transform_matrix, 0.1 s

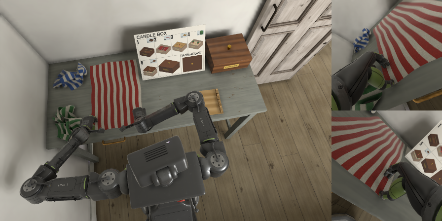R 414 101 836, 4 1 -100, 99 10 4, 49, tips 14 12 125, 24 76 125, 7 76 125, -10 40 66, -22 39 60. L 416 366 836, 4 0 -100, -100 1 -4, 46, tips 14 -14 124, 24 -76 126, 6 -76 125, -10 -40 66, -21 -39 60. Base. Camera -38 -5 2052, 36 -5 -93, -18 -98 -2
right matrix: -0.100 0.994 0.044 0.414 0.995 0.100 0.005 0.101 0.001 0.044 -0.999 0.836; gripper: 0.049; thumb: 0.014 0.012 0.125; index: 0.024 0.076 0.125; middle: 0.007 0.076 0.125; ring: -0.010 0.040 0.066; little: -0.022 0.039 0.060
left matrix: -0.012 -0.999 0.044 0.416 -1.000 0.012 -0.004 0.366 0.003 -0.044 -0.999 0.836; gripper: 0.046; thumb: 0.014 -0.014 0.124; index: 0.024 -0.076 0.126; middle: 0.006 -0.076 0.125; ring: -0.010 -0.040 0.066; little: -0.021 -0.039 0.060
base: 0.000 0.000 0.000

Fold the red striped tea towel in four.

right matrix: -0.101 0.994 0.046 0.413 0.995 0.101 0.002 0.100 -0.003 0.046 -0.999 0.833; gripper: 0.038; thumb: 0.015 0.019 0.124; index: 0.023 0.073 0.125; middle: 0.006 0.073 0.125; ring: -0.010 0.040 0.067; little: -0.021 0.039 0.059
left matrix: -0.011 -0.999 0.045 0.415 -1.000 0.011 -0.004 0.366 0.004 -0.045 -0.999 0.833; gripper: 0.033; thumb: 0.016 -0.028 0.123; index: 0.023 -0.071 0.125; middle: 0.006 -0.071 0.124; ring: -0.010 -0.040 0.065; little: -0.021 -0.039 0.058
